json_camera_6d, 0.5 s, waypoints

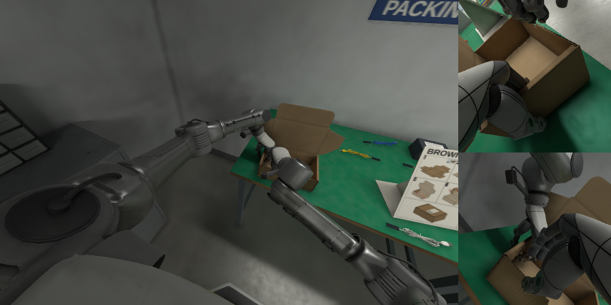R 184 51 721, 1 43 90, 2 -90 43, 35, tips 14 24 134, 24 74 135, 6 77 135, -12 77 131. L 179 29 877, -5 69 72, -87 -38 31, 17, tips 16 -34 135, 25 -67 136, 6 -67 136, -12 -68 132. Base. Head 27 45. Camera 1471, 0 -71 -71
{"right": {"position": [0.184, 0.051, 0.721], "rotation": [-1.000, -0.017, 0.019, 0.024, -0.902, 0.431], "gripper": 0.035, "thumb": [0.014, 0.024, 0.134], "index": [0.024, 0.074, 0.135], "middle": [0.006, 0.077, 0.135], "ring": [-0.012, 0.077, 0.131]}, "left": {"position": [0.179, 0.029, 0.877], "rotation": [-0.484, 0.617, -0.621, -0.874, -0.378, 0.305], "gripper": 0.017, "thumb": [0.016, -0.034, 0.135], "index": [0.025, -0.067, 0.136], "middle": [0.006, -0.067, 0.136], "ring": [-0.012, -0.068, 0.132]}, "base": [0.000, 0.000, 0.000], "head": [0.469, 0.781]}

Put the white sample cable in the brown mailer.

{"right": {"position": [0.319, 0.112, 0.636], "rotation": [-0.986, -0.120, 0.114, 0.164, -0.808, 0.567], "gripper": 0.036, "thumb": [0.015, 0.024, 0.134], "index": [0.025, 0.076, 0.135], "middle": [0.006, 0.077, 0.135], "ring": [-0.012, 0.077, 0.131]}, "left": {"position": [0.180, 0.030, 0.877], "rotation": [-0.484, 0.617, -0.621, -0.874, -0.378, 0.305], "gripper": 0.017, "thumb": [0.016, -0.034, 0.135], "index": [0.025, -0.067, 0.136], "middle": [0.006, -0.067, 0.136], "ring": [-0.012, -0.068, 0.132]}, "base": [0.000, 0.000, 0.000], "head": [0.469, 0.781]}
